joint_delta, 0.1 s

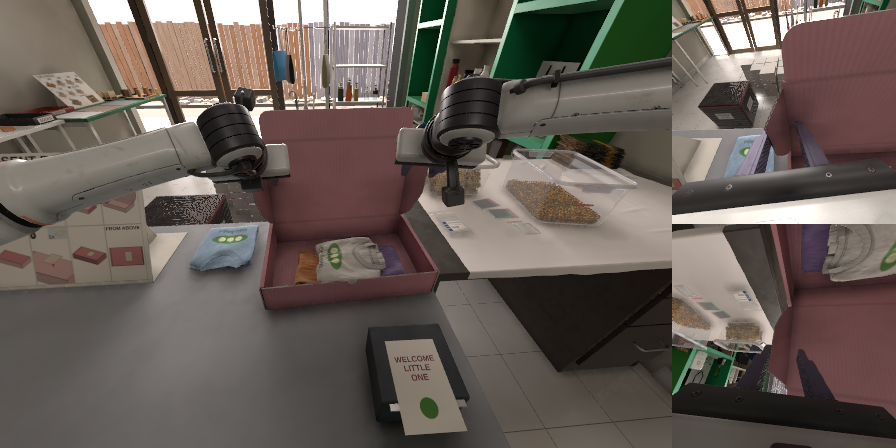R joints 129 39 -122 106 63 -67 -92, 633 -241 1032, 77 -20 -60, 25 97 0, 48. L joints 95 25 -84 93 -135 82 74, 671 106 1004, 79 8 -61, 10 -99 0, 44. Torso joints 264. Base. Head -6 36. Camera 157 -9 1248, 80 -8 -59, -10 -99 0

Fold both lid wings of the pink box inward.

R514495521496538478510500 L498500499499498498501500 B500500500
